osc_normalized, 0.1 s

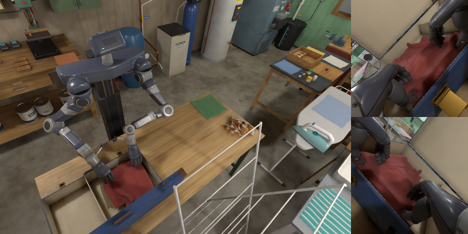R 420 -274 55, 13 4 -99, 95 29 14, 36, tips 15 22 125, 21 72 125, 4 72 126, -13 72 122, -28 74 109. L 421 -97 56, 13 -4 -99, -95 29 -14, 36, tips 15 -21 124, 21 -72 125, 4 -72 125, -13 -73 121, -28 -74 109. Base. Camera 1044 -350 1235, -49 47 -73, 62 78 9

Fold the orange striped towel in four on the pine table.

[0.000, 0.000, 0.000, 0.000, 0.000, 0.000, 0.26, 0.000, 0.000, 0.000, 0.000, 0.000, 0.000, 0.000, 0.000, 0.000, 0.000, 0.000, 0.000, 0.000, 0.000, 0.000, 0.000, 0.000, 0.000, 0.000, 0.000, 0.000, 0.26, 0.000, 0.000, 0.000, 0.000, 0.000, 0.000, 0.000, 0.000, 0.000, 0.000, 0.000, 0.000, 0.000, 0.000, 0.000, 0.000, 0.000, 0.000]
